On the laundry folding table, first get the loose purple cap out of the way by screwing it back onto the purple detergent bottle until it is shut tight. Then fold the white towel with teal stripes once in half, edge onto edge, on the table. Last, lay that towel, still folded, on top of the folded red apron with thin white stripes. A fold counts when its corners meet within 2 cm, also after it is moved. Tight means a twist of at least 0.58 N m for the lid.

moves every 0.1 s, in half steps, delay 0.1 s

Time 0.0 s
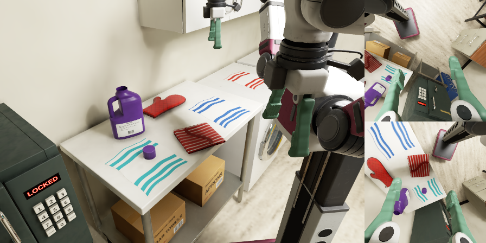C533 R527562483500600500508500400100e580521506 L540562335500600500507500400100e596519317

hold
R500494500 L500494500
R500480500e500482500 L500480500e500482500
R500464500e500464500 L500464500e500464500
R500454500e499456498 L500454500e501456502
R502452499e500456496 L500452500e500456504
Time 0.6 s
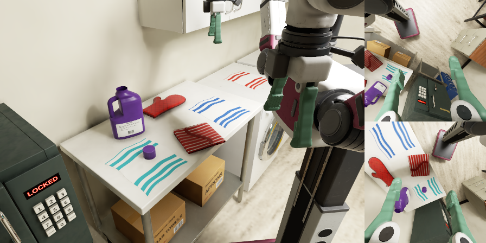C533 R527556483500600500508500400100e580517506 L540557335500600500507500400100e596515318

R502456499e501458497 L500456500e501458502
R500464500e499462503 L500464500e501462497
R498478501e498470508 L500478500e500468491
L500492500
R500500500
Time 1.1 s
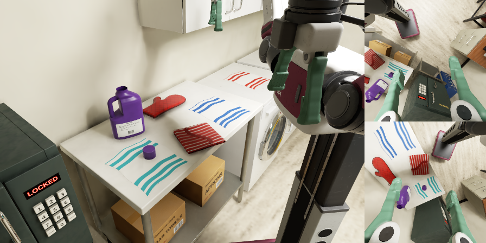C533 R527547483500600500508500400100e580506506 L540547335500600500507500400100e596504318

hold
hold
hold
R495506498493506499500
R488514495484514495500
R476526490470524492500
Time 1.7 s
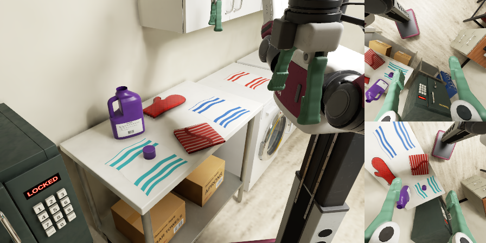C533 R527547482500600499507499400100e580506507 L540547335500600500507500400100e596504317

R468538488459534489500
R465544487453538485500
R464546486449540483500
R466544485447542479500
R469540485449542478500
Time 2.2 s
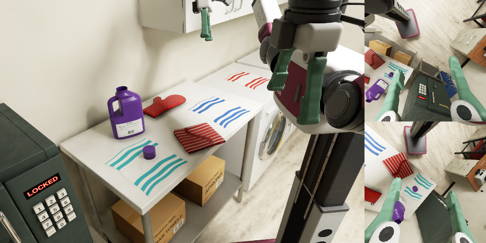C533 R518558479506591459473462412100e571520520 L539547335500600500507500400100e596504317

R469538485449542478500
R470536487450540476500
R471532489450538473500
R471532493452536472500e502602529
R471532493451536470500
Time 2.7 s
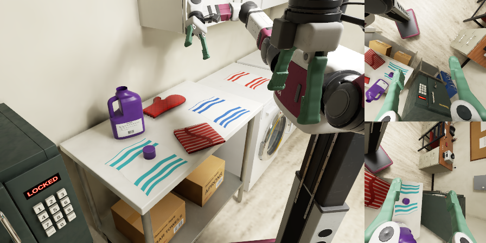C533 R510568475500559420433440456100e568545532 L540547335500600500507500400100e596504317

R471530493450536468500
R470528496450534468500
R471528498451532466500
R474528499450532464500
R473528501450530464500
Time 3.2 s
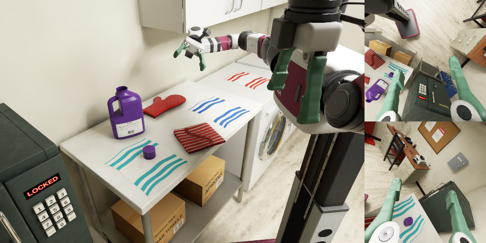C533 R502576474482518403410457509100e571575534 L540547335500600500507500400100e596504317

R474528503451528461500
R472528504450526459500
R473528506448524460500
R476530507449524462500
R477530508448522460500
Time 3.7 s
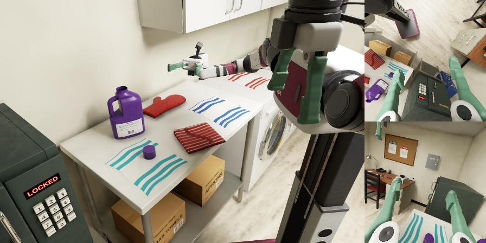C533 R495584475460485410409500541100e578600525 L540547335500600500507500400100e596504317

R478530510446520461500
R476530511444518462500
R478532510444514462500
R478534510444512462500
R478534510443512463500
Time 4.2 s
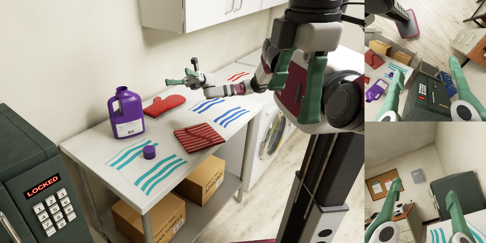C533 R489592478435463434427555541100e586618510 L540547335500600500507500400100e596504317

R481536511443512463500
R483538510441510464500
R482538508441508464500
R481540506439508465500
R480546505439512465500
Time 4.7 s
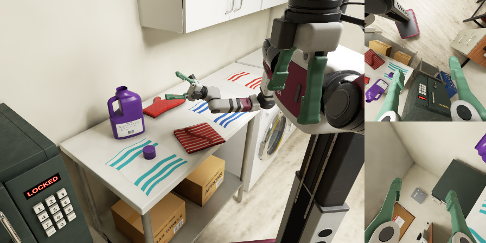C533 R483603481414462467459591500100e590629492 L540547335500600500507500400100e596504317

R479550500443514463500
R476558495451516461500
R472566491458520457500
R473568488458516455500
R474568487454510455500
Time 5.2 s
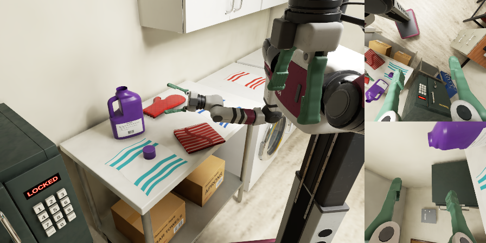C533 R477617480402482494486590458100e590635470 L540547335500600500507500400100e596504317

R479568482449508458500
R482564480445508460500
R486562476444508458500
R491562471447510454500
R494562469449512451500
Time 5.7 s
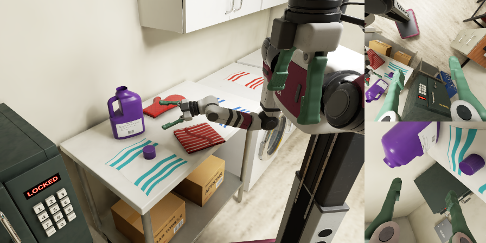C533 R471636474403526502513555418100e582635461 L540547335500600500507500400100e596504317

R497562467453512449500
R500556468460512449500
R504546470465512451500
R506534478476510461500
R507520487487506473500
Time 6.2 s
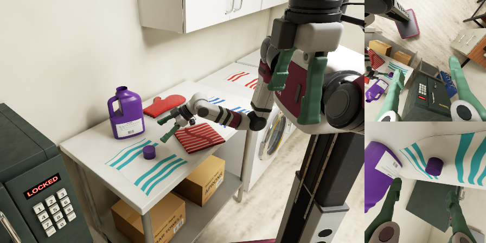C533 R470652465425565493517509402100e569635460 L540547335500600500507500400100e596504317

R503508494494502485500
hold
R500500500
hold
R500500500500500500490
R495506498
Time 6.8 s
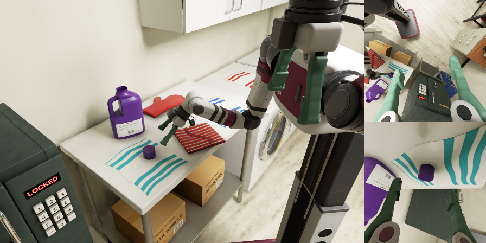C533 R471655463433574490515500401100e564634461 L540547335500600500507500400100e596504317

R486514496
R474528494
R463540491
R457546490
R456546491
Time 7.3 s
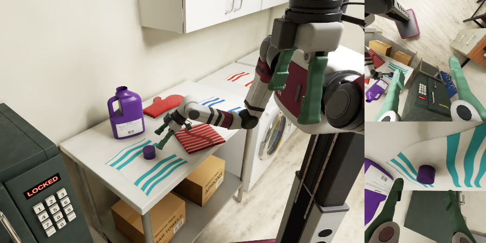C533 R465661462434574490515500401090e561633461 L540547335500600500507500400100e596504317

R459544493
R464540493
R469534494
R475528496
R483520498
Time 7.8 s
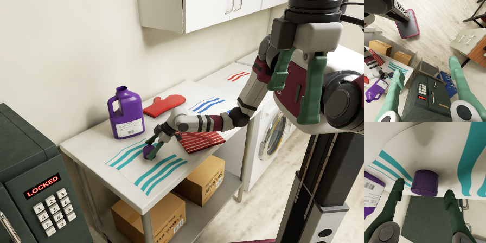C533 R454672460434574490515500401090e552630461 L540547335500600500507500400100e596504317

R491510500
R496504500
hold
hold
R502498499500500500460
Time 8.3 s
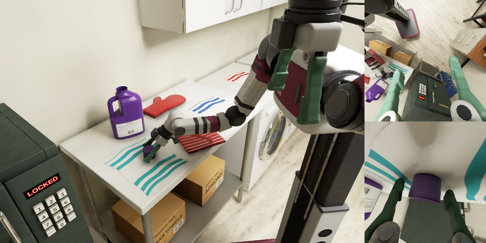C533 R452675460433574490515500401090e549629461 L540547335500600500507500400100e596504317

R502500499500500500460
R500500500500500500460
hold
hold
hold
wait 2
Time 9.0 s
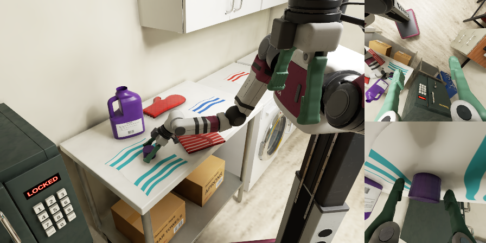C533 R452675459434574490515500401090e549629461 L540547335500600500507500400100e596504317

hold
R500500500500500500462
hold
hold
hold
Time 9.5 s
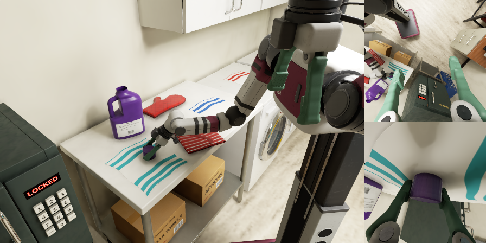C533 R452675460434574490515500401056e549629461 L540547335500600500507500400100e596504317

hold
hold
hold
hold
hold
R500492500
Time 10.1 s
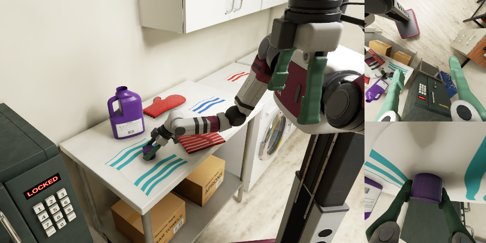C533 R452675459434574490515500401055e549629461 L540547335500600500507500400100e596504317

R500482500
R498468501502498499500
R493450504504494500500
R483432507506490503500
R476422511508484502500
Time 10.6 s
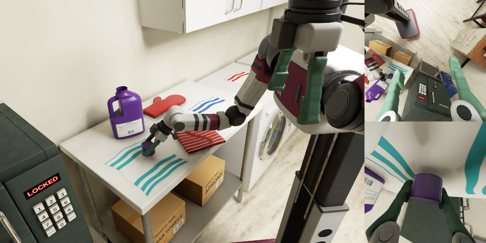C533 R451670460434574490516501401055e549629461 L540547335500600500507500400100e596504317

R471416514510480501500
R467414514510478501500
R464414513509478500500
R467416514508480498500
R469418518507480496500
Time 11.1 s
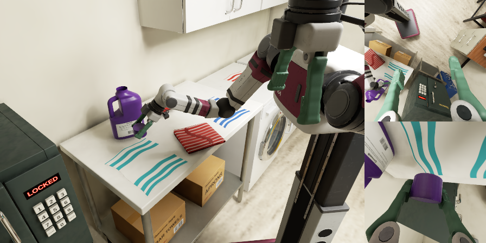C533 R443645463435574484534510407055e538622469 L540547335500600500507500400100e596504317

R470416519505480497500
R470414524504482495500
R473416529504484495500
R476418534503488496500
R478420538500490496500
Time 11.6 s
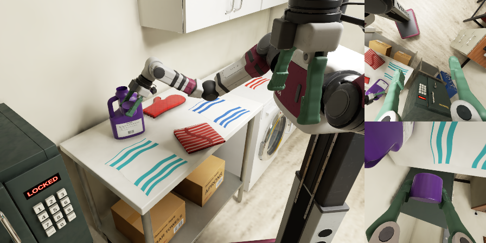C533 R435622469441578478551514415055e522606479 L540547335500600500507500400100e596504317

R476422543498494497500
R477426549495498498500
R478436558490504499500
R477448566490508499500
R478464567489514501500
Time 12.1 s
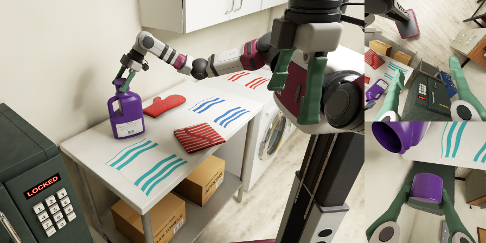C533 R428602482445578472555508417055e514586488 L540547335500600500507500400100e596504317

R480482566490518503500
R482500563493518504500
R487510558495518503500
R491516549497516502500
R493520541497514502500
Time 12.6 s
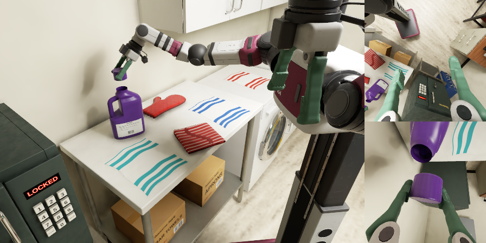C533 R423598500439575473542501409055e512574493 L540547335500600500507500400100e596504317

R495516528498510501500
R498510517500506500500
R499504507
R499500503500502500500
R500500500
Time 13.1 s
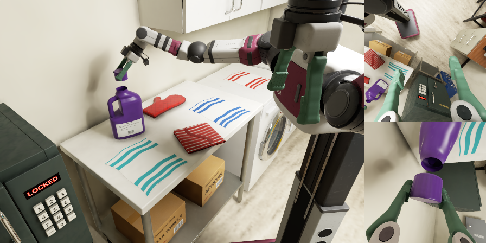C533 R422601507437574477534500406055e512573493 L540547335500600500507500400100e596504317

hold
hold
hold
R500498500498500505500
R501498497495500512500
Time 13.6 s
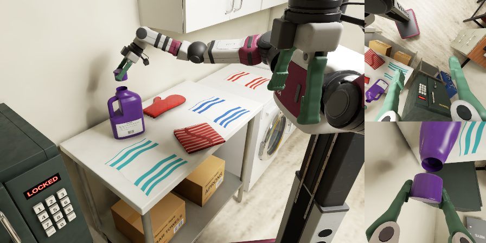C533 R422601507437574477534500406055e512573493 L540547335500600500507500400100e596504317

R503498498493500520500
R505496497490500524500
R505496497491498521500
R503500498494498515500
R501506497498500508500
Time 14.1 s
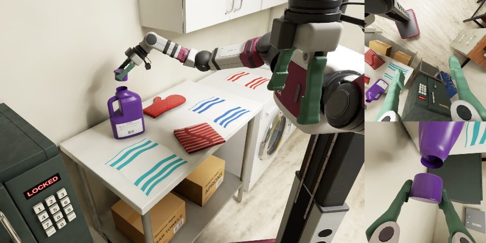C533 R423601506426561473534500406055e520585501 L540547335500600500507500400100e596504317

R501512497
R499514498
R496510497
R495506498
R495504498
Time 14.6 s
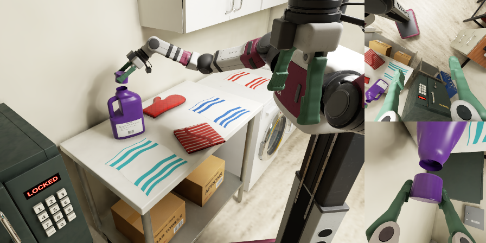C533 R423603506423558473534500406055e522588502 L540547335500600500507500400100e596504317

R494502497
R491504496
R494504497502500495500
R494506497504500491500
R492508498506500485500
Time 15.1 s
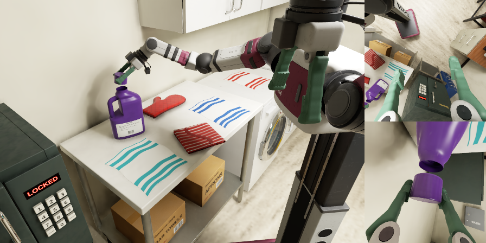C533 R421604505425560473534500406055e520586499 L540547335500600500507500400100e596504317

R494508497506500485500
R494508497506500485500
R496508497506500485500
R499510498505500488500
R499510498503500489500
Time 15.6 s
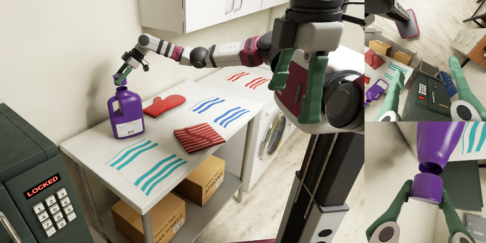C533 R421606505434571476534500406055e513577493 L540547335500600500507500400100e596504317

R500506500
hold
hold
R500504500
R500508500
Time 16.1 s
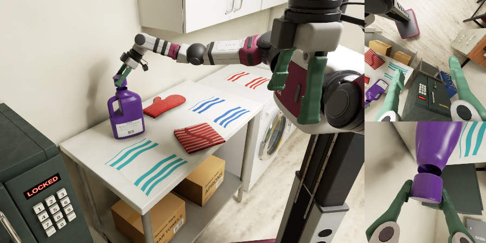C533 R421608505437574477534500406055e511574491 L540547335500600500507500400100e596504317

R500514500
R500518500
R500518500
R500518500
R500516500
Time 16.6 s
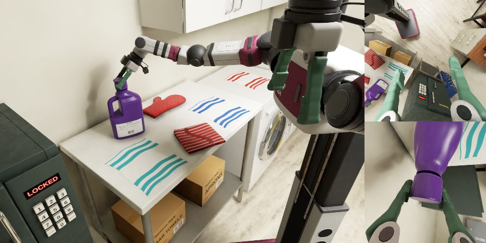C533 R421611505437574477534500406055e511575491 L540547335500600500507500400100e596504317

R500510500500502500500
R500504500502510499500
R500504500502522499500
R499504503502534499500
R498504505500544500500
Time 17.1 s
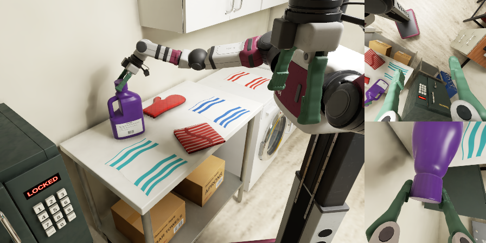C533 R421613505435574482526500403055e513581491 L540547335500600500507500400100e596504317

R498504505500548500500
R500504504500548500500
R500504504500548500500
R500504504500548500500
R500504504500548500500
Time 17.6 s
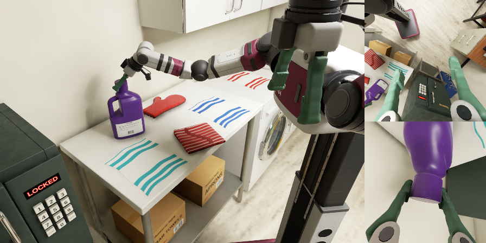C533 R421613507434574511483500401055e514590486 L540547335500600500507500400100e596504317

R502504503500550500500
R501504502500550500500
R501504502500548500500
R501504502500538500500
R500504500500528500525
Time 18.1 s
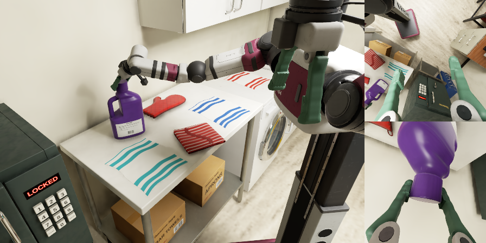C533 R422613509445574539442500419055e509586475 L540547335500600500507500400100e596504317

R499504498500516500500
hold
hold
hold
hold
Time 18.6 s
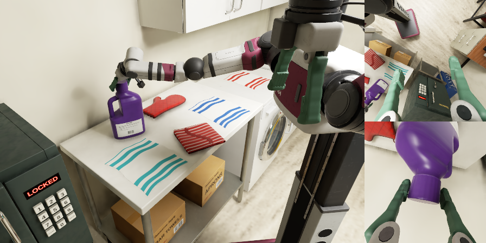C533 R421614509451574546432500427069e507582471 L540547335500600500507500400100e596504317

R503498501
R503498501
R501500502500498500500
R500502500500490500500
R503502496501478502500 L500500500
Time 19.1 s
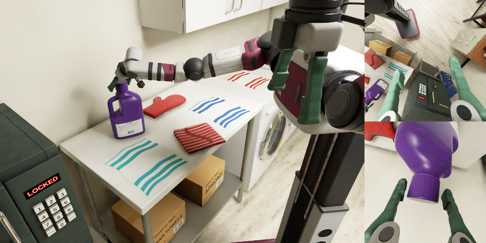C533 R422614509451574546432500427080e507582471 L540547335500600500507500400100e596504317

R502500495503464505500
R502500495503452505500
R502498495503448505500
R500500496502446508500
R497500495502446508500
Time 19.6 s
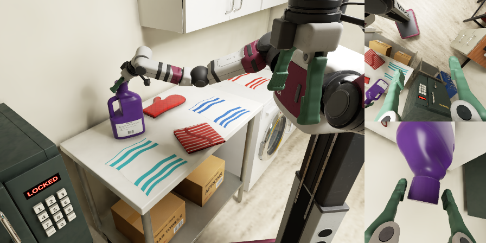C533 R422614508437572530458500409080e515594481 L540547335500600500507500400100e596504317

R497500495501446506500
R499500494499446507500
R499498494499448507500
R501498497498460505500
R501496497498472505462 L500500500
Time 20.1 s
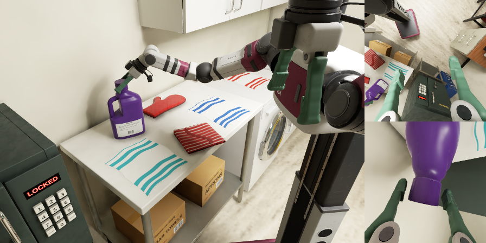C533 R421614506425566494508500400080e520594494 L540547335500600500507500400100e596504317

R501498497499484503500
hold
hold
hold
hold
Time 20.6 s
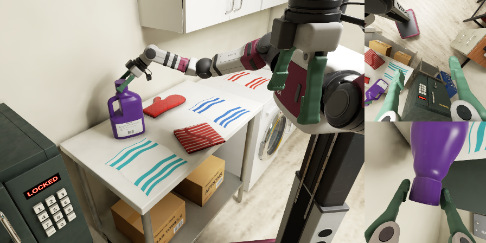C533 R421614506426564480526500403063e520591497 L540547335500600500507500400100e596504317

hold
hold
hold
hold
R502500499500502500500
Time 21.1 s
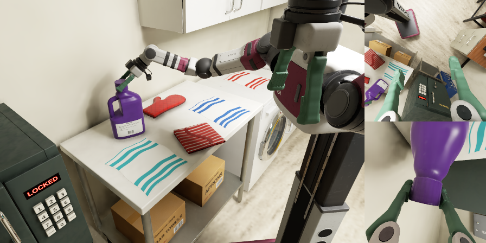C533 R421614506426564480526500403055e520591497 L540547335500600500507500400100e596504317

R500500500500510500500
R501500502500522500500
R501500502500534500500
R501500502500544500500
R501500502500548500500
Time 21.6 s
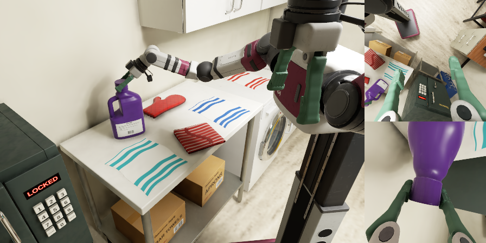C533 R421614506424564492510500401055e521595495 L539547335500600500507500400100e596504317

R501500502500548500500
R500500500500548500500
R498500501500548500500
R498500501500550500500
R499502503500550500500
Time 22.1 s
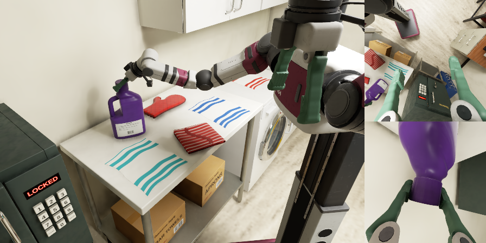C533 R422614508428564526466500406055e518599483 L540547335500600500507500400100e596504317

R499502503500548500500
R498500501500546500500
R498500501500538500500
R497500499500528500500
R497500499500516500500
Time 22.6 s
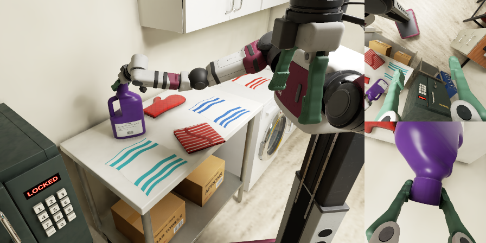C533 R423614509444564553432500427055e511591471 L540547335500600500507500400100e596504317

hold
hold
R497500499
hold
R496500500500500500525
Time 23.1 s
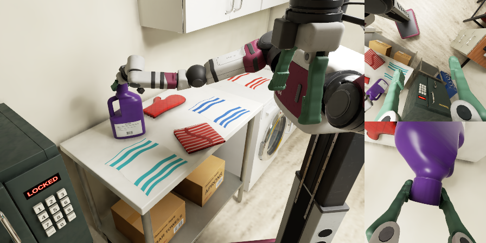C533 R423614509450564558425500434055e509588468 L540547335500600500507500400100e596504317

hold
hold
hold
hold
hold
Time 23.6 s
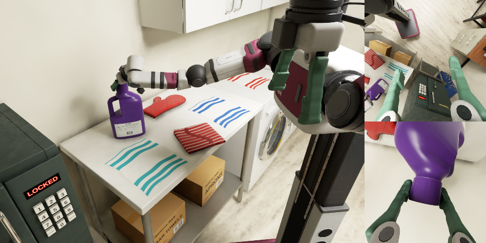C533 R423614509450564558425500434061e509588468 L540547335500600500507500400100e596504317

hold
hold
R502498499500498500500
R500500500500488500500
R499502498500474500500
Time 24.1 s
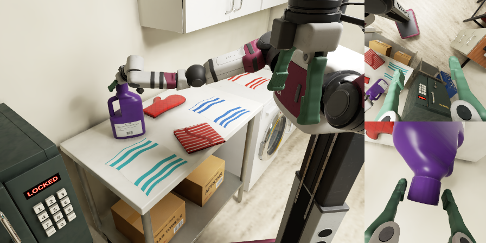C533 R422614508449564558425500434080e509588468 L540547335500600500507500400100e596504317

R497502499500460500500
R497500499500448500500
R498500497500442500500
R499498494498442501500
R499498494498442501500
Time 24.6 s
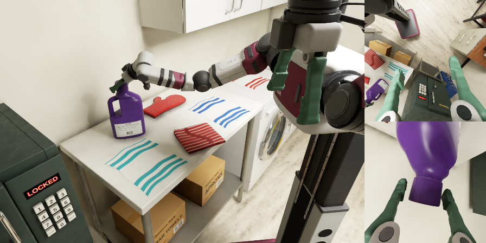C533 R422614508431564533457501410080e517598480 L540547335500600500507500400100e596504317

R499500494500440500500
R499500494500440500500
R499502494499444498500
R500502496499456498500
R501498497500468500462
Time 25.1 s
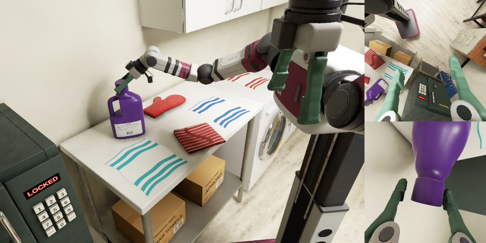C533 R421614506424564492511500401080e521595494 L540547335500600500507500400100e596504317

R503498496500482500500
hold
hold
hold
hold
